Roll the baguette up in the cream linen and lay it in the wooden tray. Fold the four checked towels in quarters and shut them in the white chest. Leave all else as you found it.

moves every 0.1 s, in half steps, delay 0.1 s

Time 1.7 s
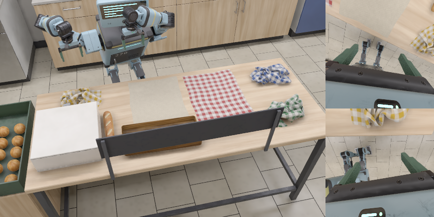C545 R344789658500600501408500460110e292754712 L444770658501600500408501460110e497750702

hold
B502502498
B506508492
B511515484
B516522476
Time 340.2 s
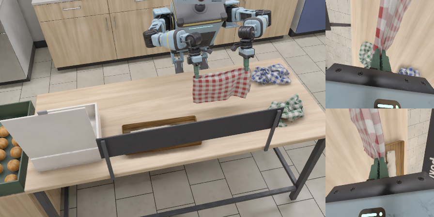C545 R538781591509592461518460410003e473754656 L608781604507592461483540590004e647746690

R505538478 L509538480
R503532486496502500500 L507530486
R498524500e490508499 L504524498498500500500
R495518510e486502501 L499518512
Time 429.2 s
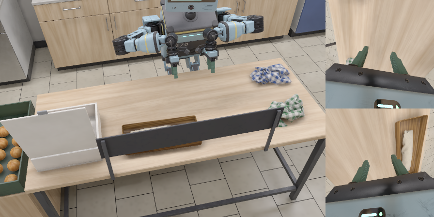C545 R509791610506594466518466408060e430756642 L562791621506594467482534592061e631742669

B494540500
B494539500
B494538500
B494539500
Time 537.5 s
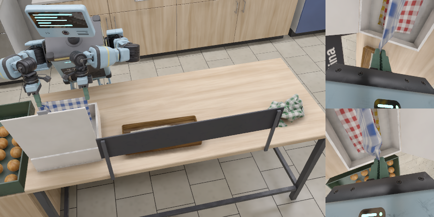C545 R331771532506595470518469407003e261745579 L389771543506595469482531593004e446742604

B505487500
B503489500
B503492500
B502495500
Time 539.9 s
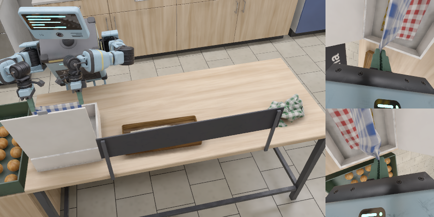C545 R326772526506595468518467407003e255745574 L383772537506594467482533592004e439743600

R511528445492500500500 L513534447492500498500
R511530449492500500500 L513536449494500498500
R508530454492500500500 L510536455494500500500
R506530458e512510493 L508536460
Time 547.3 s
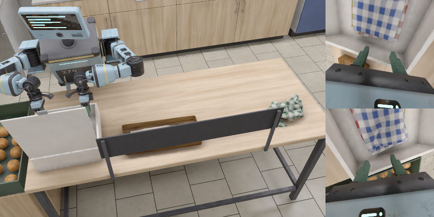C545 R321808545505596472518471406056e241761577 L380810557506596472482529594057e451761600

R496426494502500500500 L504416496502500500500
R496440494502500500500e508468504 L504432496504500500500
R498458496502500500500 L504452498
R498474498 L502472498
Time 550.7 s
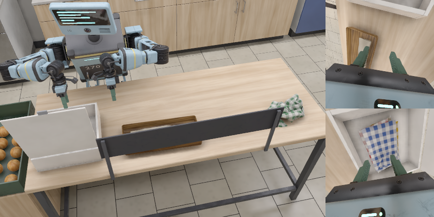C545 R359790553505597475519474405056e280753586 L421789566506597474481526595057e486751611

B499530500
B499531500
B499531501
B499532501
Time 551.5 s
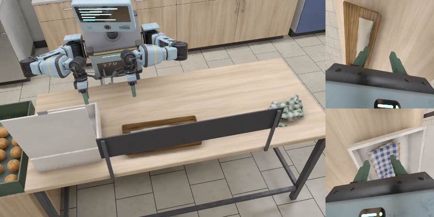C545 R386790560505597475519474405056e307753592 L448789573506597474481526595057e513751618

B499536501
B498536501
B498537501
B498537501
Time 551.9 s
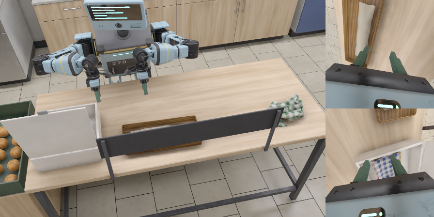C545 R402790564505597475519474405056e323753596 L464790576506597474481526595057e529751622

B499538501
B499539500
B499540500
B498540501
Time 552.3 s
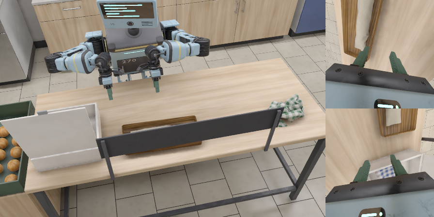C545 R416790567506597475520474405056e339753600 L478789580506597474481526595057e545751626

B498540501
B498540501
B499540501
B499541501
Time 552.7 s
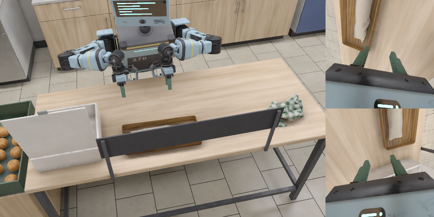C545 R434790571506597475520474405056e356753604 L496789585506597474480526594057e562751631

B498541501
B498541501
B498541500
L500500500 B499542500
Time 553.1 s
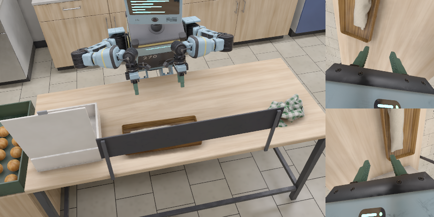C545 R454790576506597475520474405056e374753608 L515789590506597474480526594057e580751636

B499541501
B498541501
B498541501
B498541501
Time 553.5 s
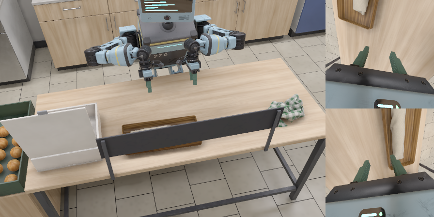C545 R472790581506597475520474406056e392753613 L533790594506597475480526594057e598751641

B498541501
B499541501
B499541501
B498541500
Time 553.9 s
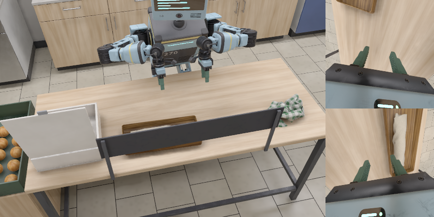C545 R489790585506597475521474406056e410753617 L551789599506597474480526594057e615751645

B498541500
B498540501
B499539501
B499539501
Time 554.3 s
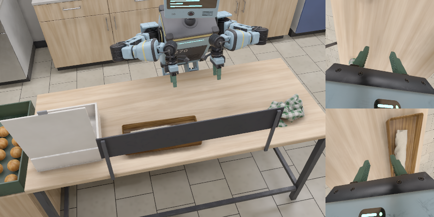C545 R507789590506597475521474406056e427753621 L569789604506597474479526594057e632751650

B498539501
B498539501
B499538500
B499537500
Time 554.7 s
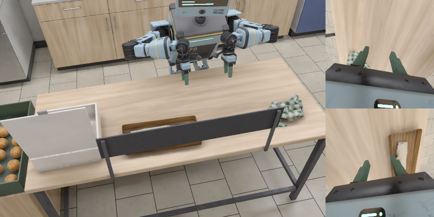C545 R524789595506597475521474406056e444753626 L585789608506596474479526594057e649751655

B498536501
B498536501
B499536501
B499535501
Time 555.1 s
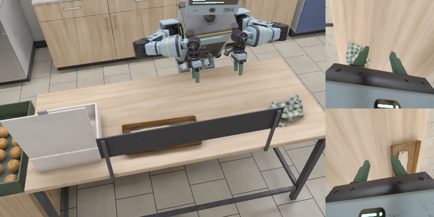C545 R539789599506597475521474406056e460753630 L601789613506597474479526594057e665751659

B499535501
B499534500
B498533500
B498531501
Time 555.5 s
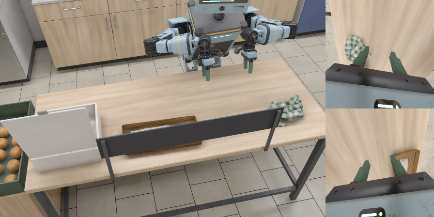C545 R554790602506597475521474406056e475753633 L616789616506597475479526594057e680751663

B499531501
B499530500
B499529500
B499528501
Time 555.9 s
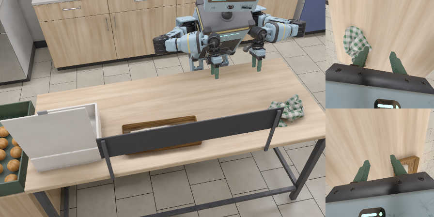C545 R567790606506597475522474406056e488753637 L629790620506597475479526594057e693751667

B499527501
B499527501
B499526500
B499525500
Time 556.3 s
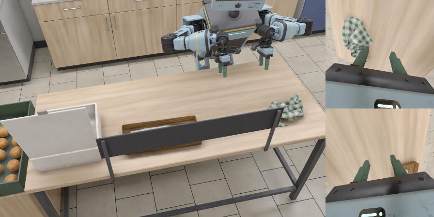C545 R578790609506597475522474406056e500753640 L639789623506597475478526594057e705751671

B499523500
B499522501
B499521501
B499520500
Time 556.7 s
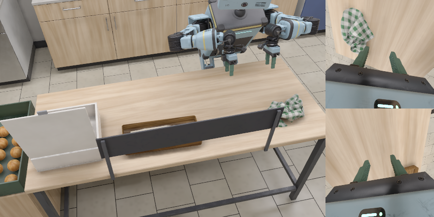C545 R589790612506597475522474406056e510753642 L650789626506597475478526594057e715751674

B499519500
B499518500
B500517501
B500516501
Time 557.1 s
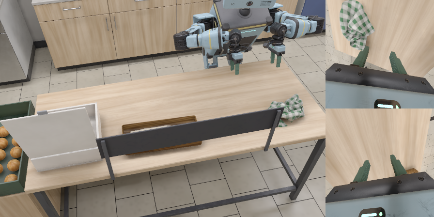C545 R597790614506597475522474406056e518753645 L658789628506597475478526594057e723751676

B499514500
B499513500
B500512500
B500511500
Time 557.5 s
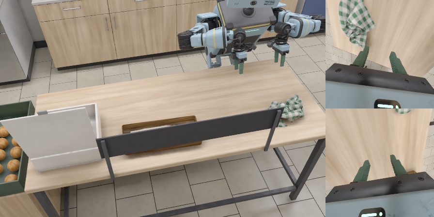C545 R603790616506597475522474406056e524753646 L664789630506596475478526594057e729751678

B500509500
B499508500
B499507500
B500505500
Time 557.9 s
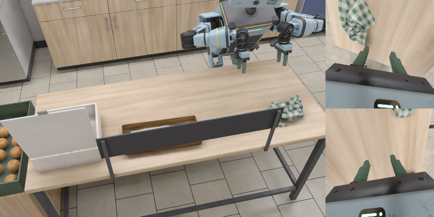C545 R607790617506597475522474406056e528753647 L668790631506597475478526594057e733751679

B500504500
B500503500
hold
hold
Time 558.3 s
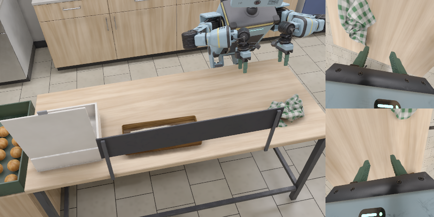C545 R608790617506597475522474406056e530753648 L670790632506597475478526594057e735751680

hold
hold
hold
R504502492 L512502493
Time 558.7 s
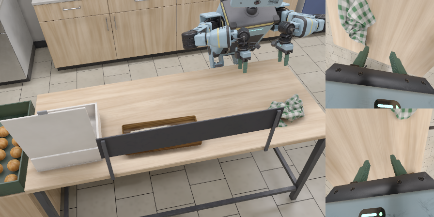C545 R608790617506597475522474406056e530753648 L670789632506597475478526594057e735751680

R511504483500502500497 L527504483500502500497
R520506469 L548506473
R524506459500502500500 L566508464500502500497
R529508453 L576510458
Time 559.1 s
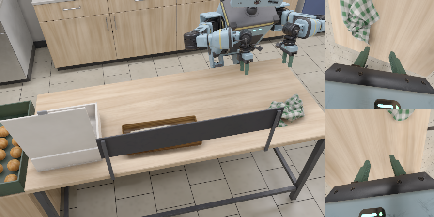C545 R610790613506597475521474406053e533753646 L676790628506597475479526594054e738753681

R531510450498502500500 L581510454500502500500
R531508450 L578508456
R526506455500502500497e537496488 L570508460500502500500e521508515
R520506467500502500500 L554506469500502500497e513504511
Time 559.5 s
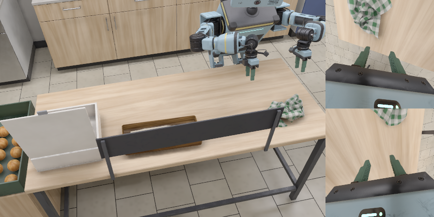C545 R618792602505597475520474405053e542754642 L694792617506597475481526595053e745757685

R513504479498502500500 L535502480e510502509
R507502490 L517502491
R500500496
hold
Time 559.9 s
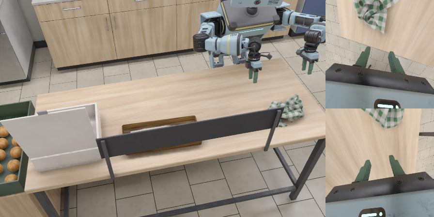C545 R620793598505597475519474405050e546754641 L701793613505597475481526595050e747757686

hold
hold
hold
L492506498502488504497
L482514495506474506496
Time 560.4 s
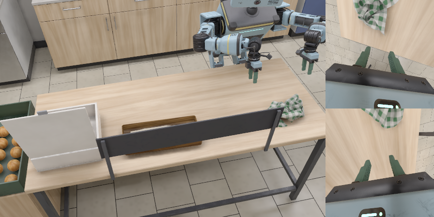C545 R620793598505597475519474405050e546754641 L701793613506597475481526595050e747757686

L468526490508468506500
L459536486508468506497
L449544483508468508500
L443550481508468508500
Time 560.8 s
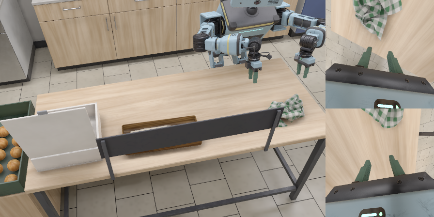C545 R620793598505597474519474405050e546754641 L693800611505598482457519589043e741759681

L441552481508468506500
L441552481508468506495e448522467
L447550481508470508500e453520473
L453548481506470508500
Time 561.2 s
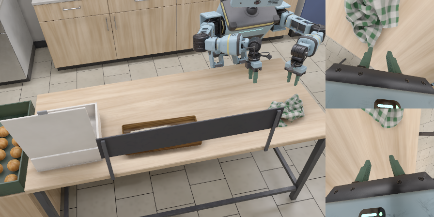C545 R620793598505597474519474405050e546754641 L681811607503599489436511576038e730765674

L461544484506474504500
L465542484506478502500
L467546486506480502500
L467548486504480502500
